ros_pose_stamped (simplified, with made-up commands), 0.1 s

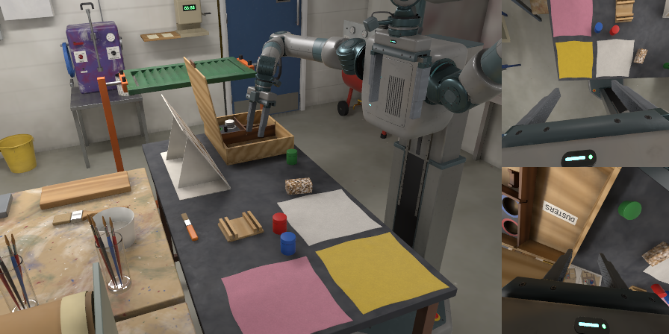R 416 -393 139, 26 5 -97, -20 98 0, 64. L 370 272 441, 0 0 -100, 0 -100 0, 128. Base. Camera 1091 976 791, -38 -80 -47, -89 45 -4
right_pose: {position: {x: 0.4162, y: -0.3929, z: 0.1387}, orientation: {x: -0.100, y: 0.986, z: 0.012, w: 0.131}}
right_gripper: {position: 0.0641}
left_pose: {position: {x: 0.3696, y: 0.2725, z: 0.4408}, orientation: {x: -1.000, y: 0.000, z: 0.000, w: 0.001}}
left_gripper: {position: 0.1280}
base: {forward: 0.0000, left: 0.0000, turn_left: 0.000}

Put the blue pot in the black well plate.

right_pose: {position: {x: 0.4289, y: -0.3298, z: 0.1376}, orientation: {x: -0.134, y: 0.982, z: 0.017, w: 0.130}}
right_gripper: {position: 0.0671}
left_pose: {position: {x: 0.3695, y: 0.2725, z: 0.4408}, orientation: {x: -1.000, y: 0.000, z: 0.000, w: 0.000}}
base: {forward: -0.0001, left: 0.0001, turn_left: 0.000}
